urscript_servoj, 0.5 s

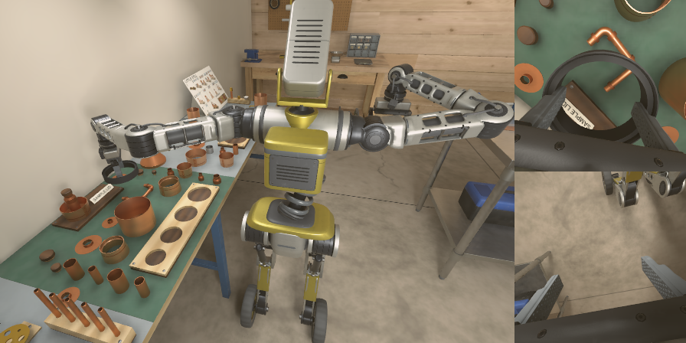R joints -4 100 31 135 -63 102 -129, 262 -307 278, 0 0 -100, 0 100 0, 110. L joints 89 135 -94 75 -88 86 -113, -17 707 131, 0 0 -100, -80 -60 0, 91. Torso joints 366. Base. Camera -730 -48 720, 80 20 -57, 23 -97 -2
servoj([-0.0675, 1.7423, 0.5487, 2.3576, -1.1017, 1.7728, -2.2514]) # right
rq_move(0) # right
servoj([1.5535, 2.3491, -1.6430, 1.3097, -1.5386, 1.4930, -1.9679]) # left
rq_move(43) # left
set_torso([0.366])
set_base([0.000, 0.000, 0.0000])

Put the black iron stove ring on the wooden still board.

servoj([-0.0661, 1.7366, 0.5474, 2.3578, -1.1049, 1.7765, -2.2526]) # right
servoj([1.5405, 2.3417, -1.6543, 1.4502, -1.5388, 1.4688, -1.8207]) # left
rq_move(35) # left
